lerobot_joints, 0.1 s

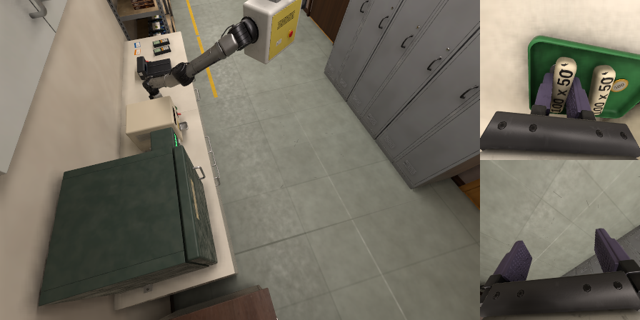R joints 34 66 -42 97 71 -87 6, 465 -474 233, -1 1 -100, 27 -96 -1, 94. L joints 49 51 -64 39 80 -67 -108, 511 621 91, -3 0 -100, -100 3 3, 23. Torso joints 433. Base. Camera -699 1027 1161, 35 -35 -87, -75 -66 -4
{"right_j1.pos": 34.2, "right_j2.pos": 66.5, "right_j3.pos": -42.3, "right_j4.pos": 96.7, "right_j5.pos": 70.7, "right_j6.pos": -86.9, "right_j7.pos": 6.4, "right_grip.pos": 100, "left_j1.pos": 48.8, "left_j2.pos": 51.2, "left_j3.pos": -64.5, "left_j4.pos": 38.5, "left_j5.pos": 80.1, "left_j6.pos": -67.5, "left_j7.pos": -107.9, "left_grip.pos": 24, "t1.pos": 433.3, "forward.pos": 0.0, "left.pos": 0.0, "turn_left.pos": 0.0}

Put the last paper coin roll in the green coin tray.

{"right_j1.pos": 34.2, "right_j2.pos": 66.5, "right_j3.pos": -42.3, "right_j4.pos": 96.7, "right_j5.pos": 70.7, "right_j6.pos": -86.9, "right_j7.pos": 6.4, "right_grip.pos": 100, "left_j1.pos": 48.8, "left_j2.pos": 51.2, "left_j3.pos": -64.5, "left_j4.pos": 38.6, "left_j5.pos": 80.0, "left_j6.pos": -67.5, "left_j7.pos": -107.8, "left_grip.pos": 40, "t1.pos": 433.4, "forward.pos": 0.0, "left.pos": 0.0, "turn_left.pos": 0.0}
